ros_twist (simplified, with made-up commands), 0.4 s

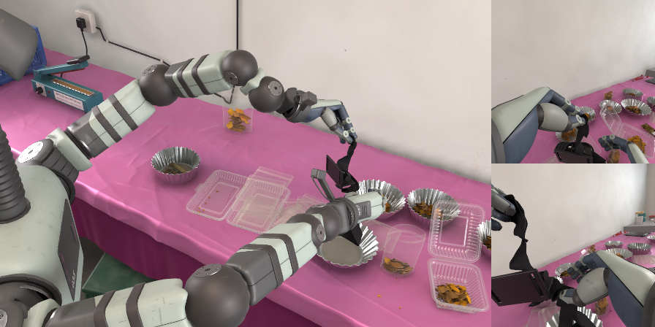R 725 68 197, 29 84 -47, 96 -25 13, 28, tips 12 19 104, 17 59 105, 3 59 105, -10 60 102. L 697 112 321, 54 -49 -68, -76 -64 -14, 0, tips 13 -33 105, 19 -43 106, 3 -40 105, -10 -38 102. Camera 308 -646 843, 18 79 -59, 98 -21 1

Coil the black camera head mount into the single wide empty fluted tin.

right_twist: {linear: {x: -0.027, y: -0.070, z: 0.009}, angular: {x: 0.00, y: 0.01, z: -0.01}}
right_gripper: {position: 0.057}
right_thumb: {thumb_x: 0.000, thumb_y: -0.035, thumb_z: 0.000}
right_index: {index_x: 0.001, index_y: 0.032, index_z: 0.000}
right_middle: {middle_x: 0.000, middle_y: 0.034, middle_z: 0.000}
right_ring: {ring_x: 0.000, ring_y: 0.033, ring_z: 0.000}
left_twist: {linear: {x: 0.000, y: 0.000, z: 0.000}, angular: {x: 0.00, y: 0.00, z: 0.00}}
left_gripper: {position: 0.000}
left_thumb: {thumb_x: 0.000, thumb_y: 0.000, thumb_z: 0.000}
left_index: {index_x: 0.000, index_y: 0.000, index_z: 0.000}
left_middle: {middle_x: 0.000, middle_y: 0.000, middle_z: 0.000}
left_ring: {ring_x: 0.000, ring_y: 0.000, ring_z: 0.000}
